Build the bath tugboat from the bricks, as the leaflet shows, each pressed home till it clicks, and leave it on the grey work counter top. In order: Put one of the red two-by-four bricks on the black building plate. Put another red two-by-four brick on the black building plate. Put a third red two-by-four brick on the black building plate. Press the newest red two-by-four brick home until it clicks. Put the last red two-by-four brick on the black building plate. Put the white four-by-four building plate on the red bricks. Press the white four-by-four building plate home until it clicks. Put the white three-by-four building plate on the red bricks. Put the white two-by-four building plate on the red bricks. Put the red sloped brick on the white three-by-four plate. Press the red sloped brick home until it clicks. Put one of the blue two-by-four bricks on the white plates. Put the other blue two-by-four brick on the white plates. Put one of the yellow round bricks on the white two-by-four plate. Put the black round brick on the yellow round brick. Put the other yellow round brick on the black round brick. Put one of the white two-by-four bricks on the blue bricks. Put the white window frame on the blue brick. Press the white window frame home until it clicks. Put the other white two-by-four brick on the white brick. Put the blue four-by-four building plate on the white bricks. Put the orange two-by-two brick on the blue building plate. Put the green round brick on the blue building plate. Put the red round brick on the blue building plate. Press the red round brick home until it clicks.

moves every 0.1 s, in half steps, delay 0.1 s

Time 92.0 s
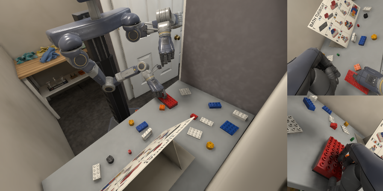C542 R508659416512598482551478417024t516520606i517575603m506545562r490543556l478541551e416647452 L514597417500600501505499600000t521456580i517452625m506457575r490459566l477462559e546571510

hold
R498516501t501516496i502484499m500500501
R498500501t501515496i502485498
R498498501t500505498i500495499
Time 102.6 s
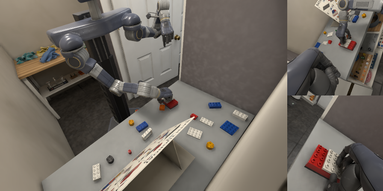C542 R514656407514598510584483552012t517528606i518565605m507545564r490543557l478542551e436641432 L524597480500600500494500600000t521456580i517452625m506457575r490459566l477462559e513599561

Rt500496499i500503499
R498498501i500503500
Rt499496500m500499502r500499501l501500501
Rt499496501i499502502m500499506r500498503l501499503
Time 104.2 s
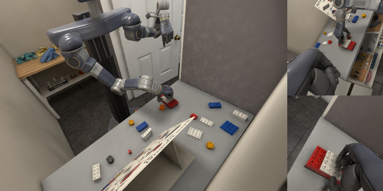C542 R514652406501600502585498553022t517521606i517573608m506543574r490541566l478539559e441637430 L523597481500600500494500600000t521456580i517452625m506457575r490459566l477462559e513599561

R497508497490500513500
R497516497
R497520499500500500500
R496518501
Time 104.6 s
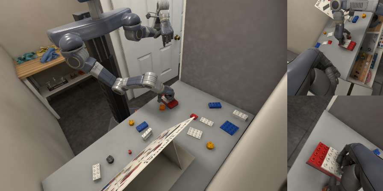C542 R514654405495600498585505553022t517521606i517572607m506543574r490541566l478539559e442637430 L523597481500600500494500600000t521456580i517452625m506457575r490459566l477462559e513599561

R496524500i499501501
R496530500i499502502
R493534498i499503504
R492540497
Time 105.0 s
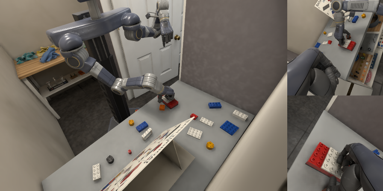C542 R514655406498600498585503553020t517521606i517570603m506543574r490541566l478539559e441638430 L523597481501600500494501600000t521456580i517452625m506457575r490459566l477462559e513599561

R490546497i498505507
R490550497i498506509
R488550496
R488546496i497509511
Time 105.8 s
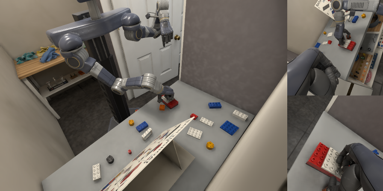C542 R513654405497600499585503553022t516521606i516574611m506543574r490541566l478539559e442637430 L523597481500600500494500600000t521456580i517452625m506457575r490459566l477462559e513599561

R498486501
Ri500499498
Ri501495495
Ri501494495
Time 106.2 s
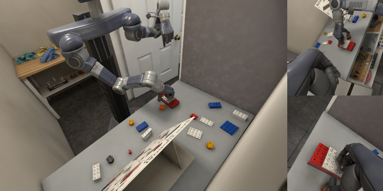C542 R514652405495600498585505553024t516521606i515578612m506543574r490541566l478539559e443636430 L523597480500600500494500600000t521456580i517452625m506457575r490459566l477462559e513599561

hold
hold
R492498512
R485500521
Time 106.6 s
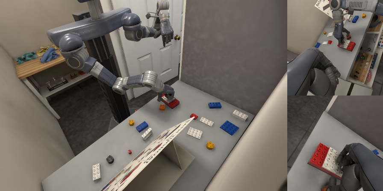C542 R513652406495600498585505553022t517521606i516573608m506543574r490541566l478539559e443636430 L523597480500600500494500600000t521456580i517452625m506457575r490459566l477462559e513599561

R487508516498500501500
R493518505
R497520499
R497520499
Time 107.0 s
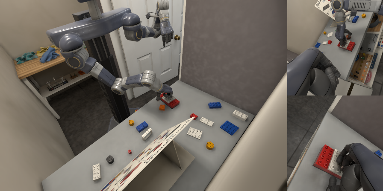C542 R512654409495600497585506553022t517521606i517572607m506543574r490541566l478539559e441638432 L523597481500600500494500600000t521456580i517452625m506457575r490459566l477462559e513599561

R495524498501500502500
R495528498i499502503
R493534498i499503504
R490538497i499504506
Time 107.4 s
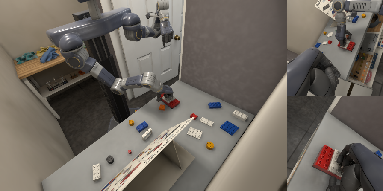C542 R513655409497600498585504553020t516521606i518570603m506543574r490541566l478539559e440639432 L523597481500600500494501600000t521456580i517452625m506457575r490459566l477462559e513599561

R490544495i498506507
R490548495i498507509
R490548495i498508510
R490544495i497509510
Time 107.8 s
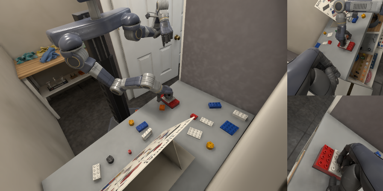C542 R513656409500600498585501553020t516521606i518569602m506543574r490541566l478539559e439640432 L522597481501600499494501600000t521456580i517452625m506457575r490459566l477462559e513599561

R490524495i497511511
R490502495i497511511
R491488495
R496480495i499507504
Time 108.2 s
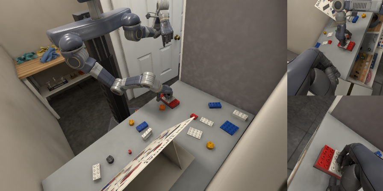C542 R512654409496600498585504553023t516521606i516575611m506543574r490541566l478539559e440639431 L523597481500600500494500600000t521456580i517452625m506457575r490459566l477462559e513599561

R497484499
R496490501i501498498
Ri501495496
Ri501495496
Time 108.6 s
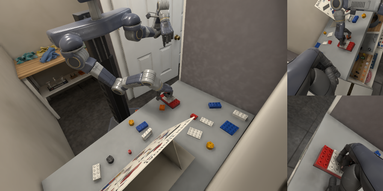C542 R512652408494600497585506553024t517521606i516578611m506543574r490541566l478539559e441638431 L523597480500600500494500600000t521456580i517452625m506457575r490459566l477462559e513599561

hold
Ri500498499
R505500491
R515500479e519484495
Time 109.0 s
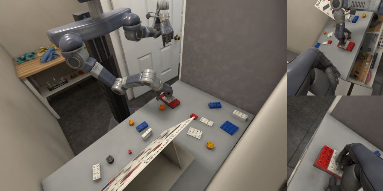C542 R512652408494600497585506553022t516521606i516573608m506543574r490541566l479539559e442637430 L523597481500600500494500600000t521456580i517452625m506457575r490459566l477462559e513599561

R523500472
R526498473
R517504478
R505514490
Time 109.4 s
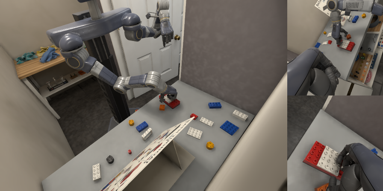C542 R517652402494600498585506553022t516521606i516573608m506543574r490541566l478539559e446634428 L523597480500600500494500600000t521456580i517452625m506457575r490459566l477462559e513599561

R497518499
R496518501
R496520501
R494526500i500502502
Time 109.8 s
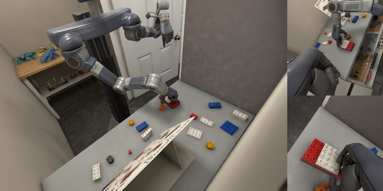C542 R518655402496600497585505553021t516521606i517571605m506543574r490541566l478539559e445634428 L523597481500600500494500600000t521456580i517452625m506457575r490459566l477462559e513599561

R494530500501500502500i499503503
R491536499
R491542499i499505506
R491548499i498506507
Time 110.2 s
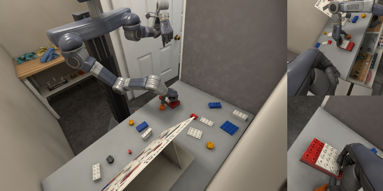C542 R519656402498600498585502553020t516521606i518570603m506543574r490541566l478539559e445635428 L523597481501600500494501600000t521456580i517452625m506457575r490459566l477462559e513599561

R489550500i498507508
Ri498509509
R488536498i497510510
R488514498i497511511
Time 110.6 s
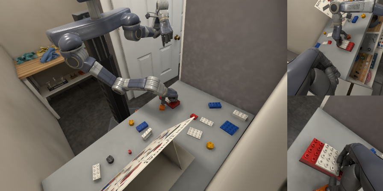C542 R519656402501600499585500552020t516521606i518569603m506543574r490541566l478539559e444635428 L522597481501600499494501600000t521456580i517452625m506457575r490459566l477462559e513599561

R491496499
R494484500
R496482500i498509505
Ri500503500
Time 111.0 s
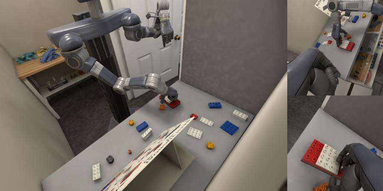C542 R518653402496600498585505553024t516521606i515578613m506543574r490541566l478539559e446634427 L523597480500600500494500600000t521456580i517452625m506457575r490459566l477462559e513599561

Ri501496496
Ri501494495
Ri501495496
hold
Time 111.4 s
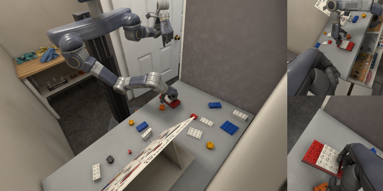C542 R518652402495600498585506553022t516521606i516574608m506543574r490541566l478539559e446633427 L523597481500600500494500600000t521456580i517452625m506457575r490459566l477462559e513599561

R497498503
R495498519
R493498537
R493500543
R495502536e492506523
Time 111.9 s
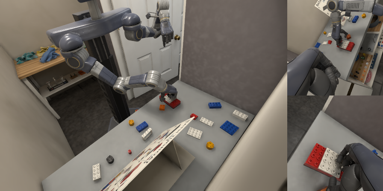C542 R517652406495600498585506553022t516521606i516574608m506543574r490541566l478539559e445635429 L523597480500600500494500600000t521456580i517452625m506457575r490459566l477462559e513599561

R495508521
R496518506
R497520499
R497518499
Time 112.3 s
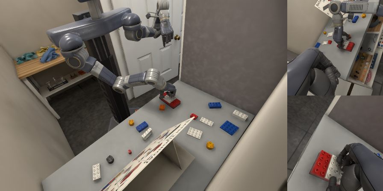C542 R517654411495600498585506553022t516521606i516574608m506543574r490541566l478539559e443636432 L523597481500600500494500600000t521456580i517452625m506457575r490459566l477462559e513599561

R497518499
R497524499
R497530497t500499500
R494536496t500503500i500498502m500500499r500500499l500500499
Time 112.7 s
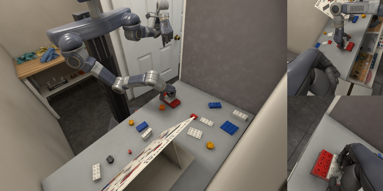C542 R517656412497600498585504553022t516520606i517571605m506543574r490541566l478539559e442637432 L523597481501600500494500600000t521456580i517452625m506457575r490459566l477462559e513599561

R494542496t500507499i500496501m501500497r500500497l501500497
R494548496t501509499i501494501
Rt501508499m500500497r500500497l501501497
R497544497t501507499m500500497r500500497l501500498
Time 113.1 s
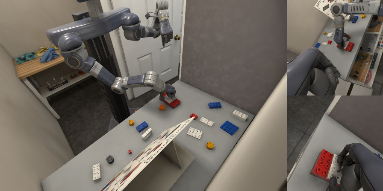C542 R517656411499600498585502553021t516521605i517571604m507543571r490541563l479539557e441637432 L522597481501600499494501600000t521456580i517452625m506457575r490459566l477462559e513599561

R497526497t500506500i500495502m500500497l500500498
R497504497t500505500m500500497r500500497l500500498
R497486497i500496501m500500497l500500498
R497474497t500503499i500498501m500500497r500501497l500501498
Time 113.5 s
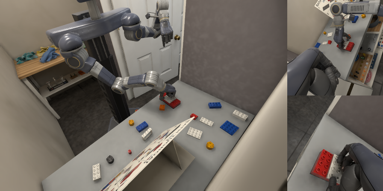C542 R517655411497600498585504553021t516521607i517571605m506543568r490540560l479540554e442637432 L523597481500600499494501600000t521456580i517452625m506457575r490459566l477462559e513599561

R496476500i500497500m500500497l500501498
Ri500498500m500501499l500501499
R494496500m500501501r499501501l500500501
Rt500501500m500500503r499500502l500500502
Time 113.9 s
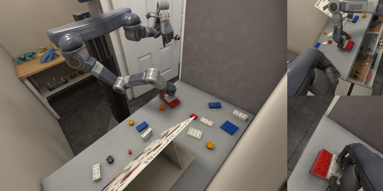C542 R517652411495600498585506553020t516522607i517571607m506544565r490541558l479541552e444636432 L523597480500600500494500600000t521456580i517452625m506457575r490459566l477462559e513599561

Ri500499500m500500504r500500503l500499503
R500500500t501500500r500499503
R498506501m500500503r500499503l501499503
R498512501m500500503
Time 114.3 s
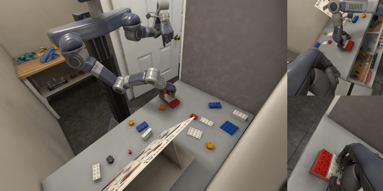C542 R517652411495600498585506553020t517522607i517571608m506544569r490541561l478540555e443636432 L523597480500600500494500600000t521456580i517452625m506457575r490459566l477462559e513599561

R496514501t500499500i500503500m500500505r500500502l500500502
R496512500t499497500i499505500r500500502l500500502
R497506499t499496500i499505500r500500502
Ri499506501r500500502l500500502
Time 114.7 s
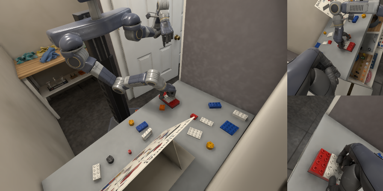C542 R517654411495600498585506553022t517521607i517571607m506544573r490541564l478539558e442637432 L523597481500600500494500600000t521456580i517452625m506457575r490459566l477462559e513599561

hold
R498500501i499505502l501500501
R498488501i499505502l501500500
R498476501e515488505
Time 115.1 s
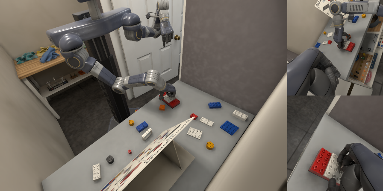C542 R517654411495600498585505553026t516518607i516575607m506544574r490541566l478539560e442637432 L523597480500600500494500600000t521456580i517452625m506457575r490459566l477462559e513599561

R497480499i500500501
Ri500498500
hold
R497498499i500498499
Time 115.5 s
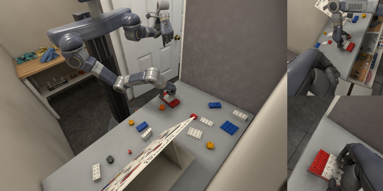C542 R517651411495600498585506553028t516518607i516578609m506544574r490541566l479539559e444635432 L523597481500600500494500600000t521456580i517452625m506457575r490459566l477462559e513599561

R499496498500502500500
R500488489499512498500
R503482480500522494500
R506484467501530491500
